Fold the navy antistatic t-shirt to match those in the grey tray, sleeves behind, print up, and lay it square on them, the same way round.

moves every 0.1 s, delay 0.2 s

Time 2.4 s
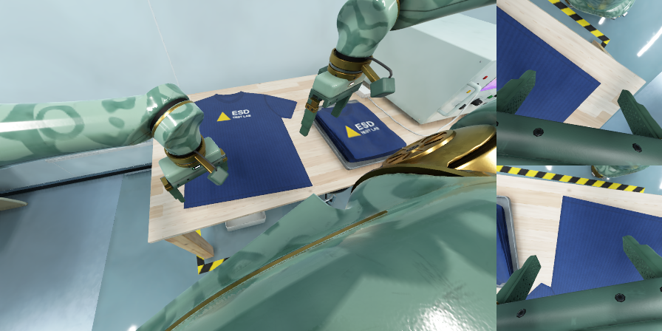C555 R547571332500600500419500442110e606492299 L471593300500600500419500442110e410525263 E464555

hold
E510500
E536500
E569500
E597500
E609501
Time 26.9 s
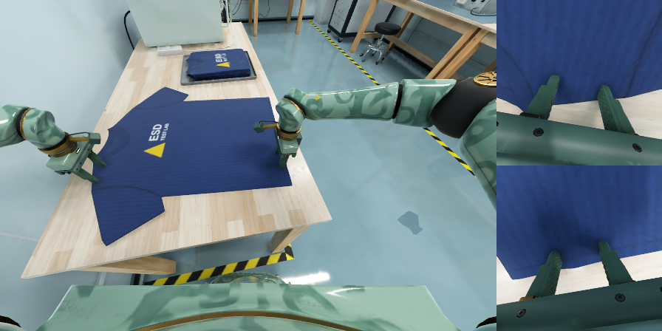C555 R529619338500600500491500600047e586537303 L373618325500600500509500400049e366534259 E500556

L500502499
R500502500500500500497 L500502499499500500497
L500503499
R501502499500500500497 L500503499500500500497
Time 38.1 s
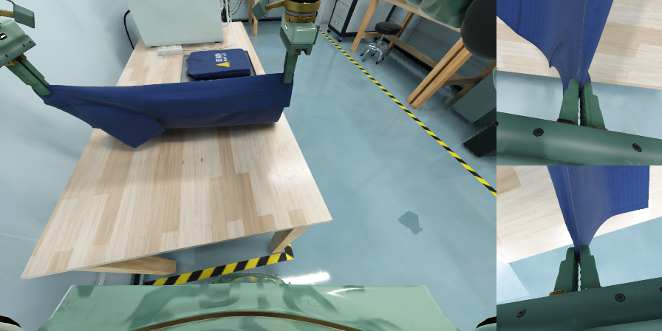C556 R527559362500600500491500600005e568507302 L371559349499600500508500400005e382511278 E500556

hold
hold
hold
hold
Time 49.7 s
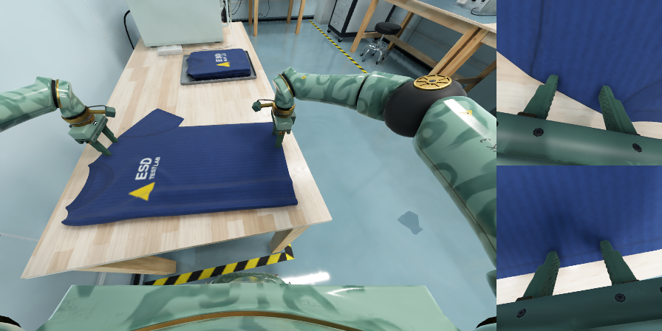C556 R528618361500600500491500600055e570540306 L371617353500600500508500400055e384541284 E500556

R500503499 L500502499
R500503499 L500503500
R500503499
hold
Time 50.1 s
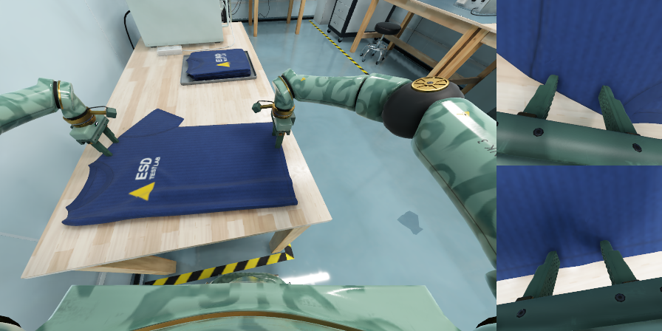C556 R528619361500600500491500600055e569540306 L371618353500600500508500400055e384541285 E500556

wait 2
R500503499499500500497 L500502499500500500497
hold
R500503499500500500497 L500502500500500500497
L500503500
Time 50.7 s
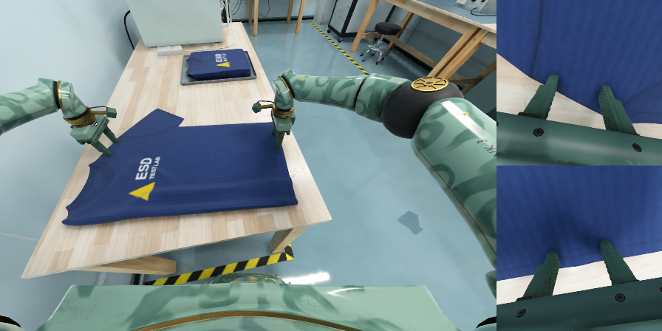C555 R528619361500600500491500600053e569540306 L371618353500600500508500400052e384541285 E500556

R500503500500500500497 L500503500500500500497
hold
R500503500499500500497 L500502500500500500497
hold
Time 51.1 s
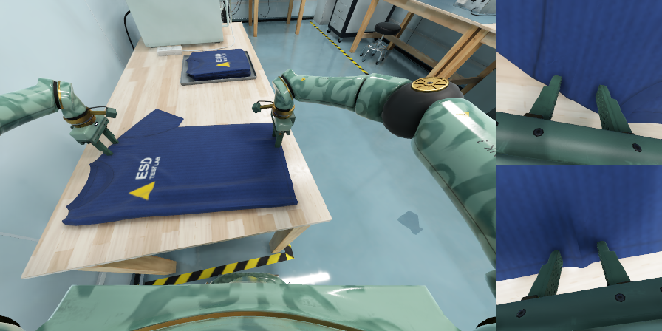C555 R528619361500600500491500600047e569540306 L371618353500600500509500400047e384541285 E500556

R500502499500500500497 L500503500500500500497
R500503499
R500503500500500500497 L500502500500500500497
hold
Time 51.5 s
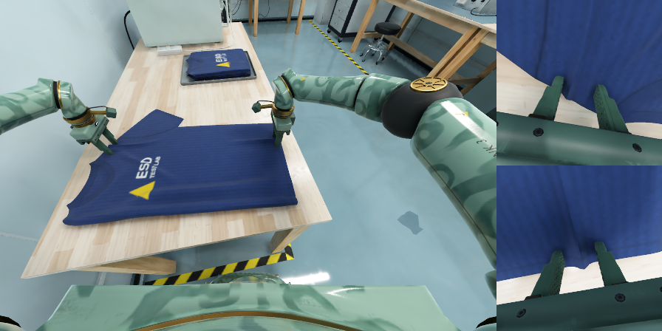C555 R528619361500600500491500600042e569540306 L371618353500600500509500400042e384541285 E500556

R500503499500500500497 L500503500500500500497
hold
R500503500499500500497 L500503500500500500497
hold
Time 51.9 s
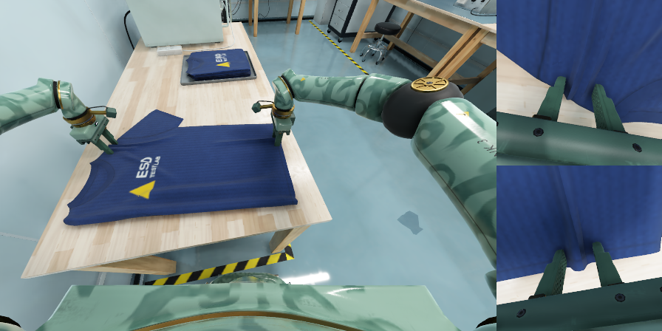C555 R528619361500600500491500600036e569540306 L371618353500600500509500400036e384541285 E500556

R500503500500500500497 L500502500500500500497
hold
R501503499500500500497 L500503500500500500497
hold
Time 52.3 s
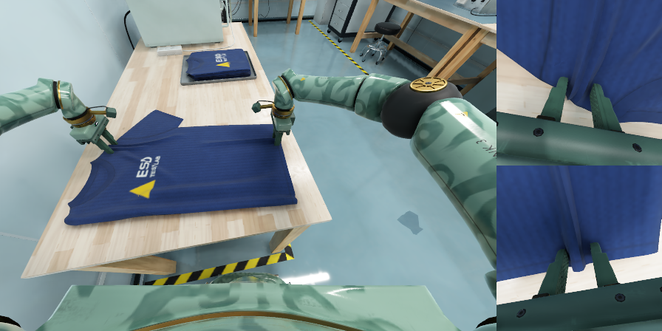C555 R528619361500600500491500600031e569540306 L372618353500600500509500400031e384541285 E500556

R500503500500500500497 L500503500500500501497
hold
R500503500499500500497 L499503500500500500497
hold
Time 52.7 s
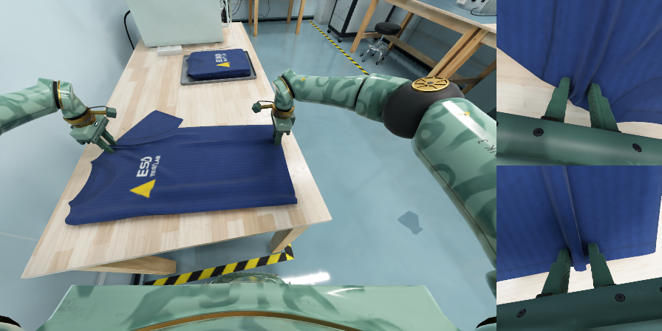C555 R528619361500600500492500600025e569540306 L372618353500600500509500400026e384541285 E500556

R500503499500500500497 L500502500500500500497
hold
R501504500500500500497 L500503500500501500497
R501503500
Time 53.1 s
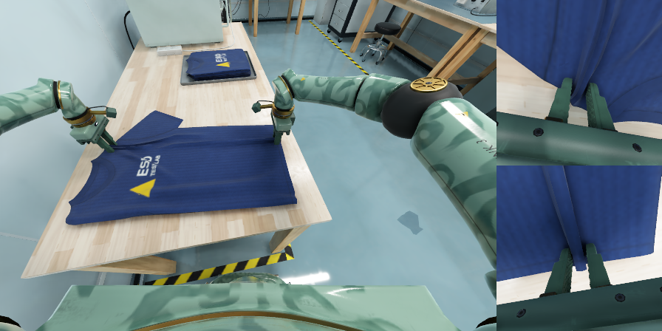C555 R528619361500600500492500600020e569540306 L372618353500600500509500400020e384541285 E500556

R500503500500500499497 L500503500500500500497
hold
R500503499499500500497 L499503500500500500497
hold
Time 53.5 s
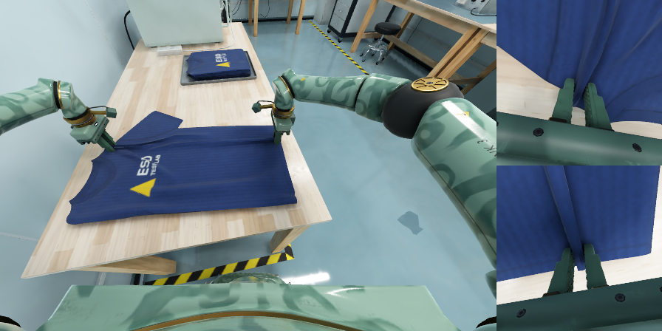C555 R528619361501600500492500600015e569540306 L372618353500600500509500400015e384541285 E500556

R500504500500500500497 L500502500500500500497
hold
R501503499500500500497 L500503500500500500497
hold
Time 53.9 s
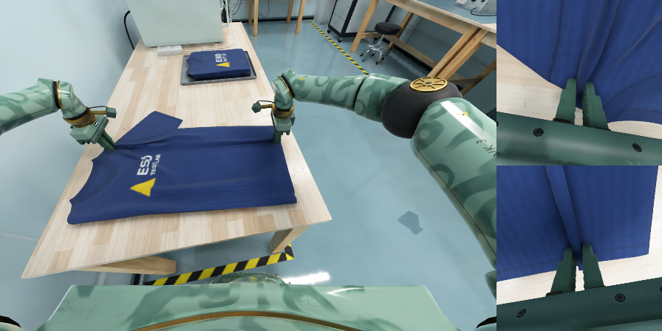C555 R528619361500600500492500600011e569540307 L372618353500600500509500400010e384541285 E500556

R500503499499500500497
hold
hold
R500504500
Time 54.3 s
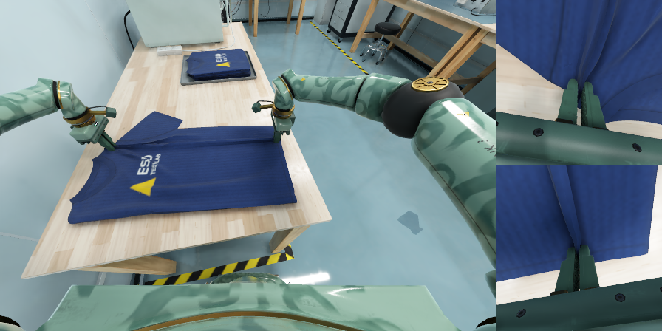C555 R528619361500600500492500600004e569540306 L372618353500600500509500400007e384541285 E500556

hold
R500503500500500500508
hold
hold
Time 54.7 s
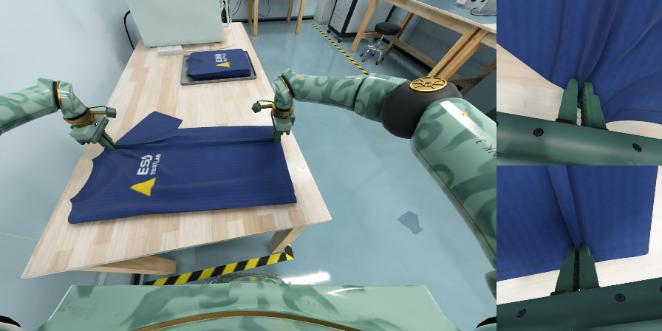C555 R528619361500600500492500600004e569540307 L372618353500600500509500400007e384541285 E500556

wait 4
R501500499 L499498498
R502495498500499500500 L499494497500501501500
R502490495 L500490495
R501487493 L501487492
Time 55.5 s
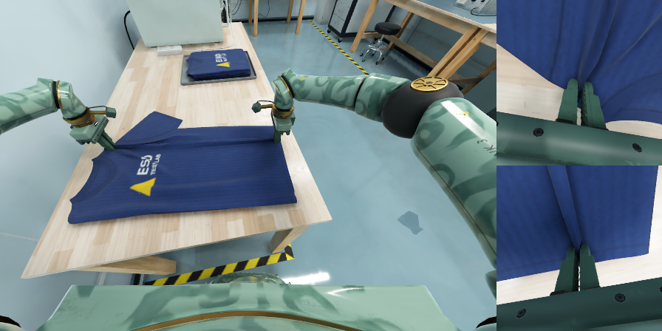C556 R528618361500600500492500600004e570539306 L371617352500600500509500400006e383540283 E500556

R501487491 L501486492
R501487492 L500486492
R501484491 L501484491
R502481489 L501481489
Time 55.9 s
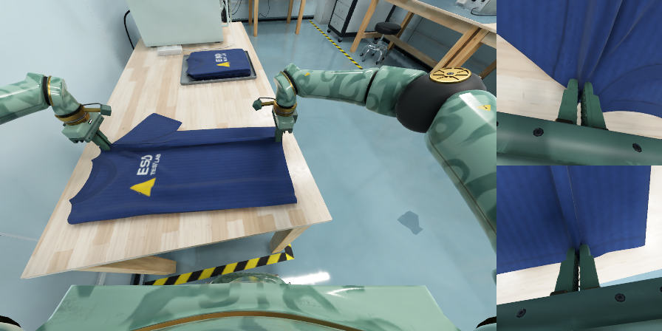C556 R529613358500600500491500600004e574535306 L372612349499600500508500400006e379536279 E500556

R502480488 L501480487
R501480488 L501480488
R501480489 L501480489
R502480489 L501480489
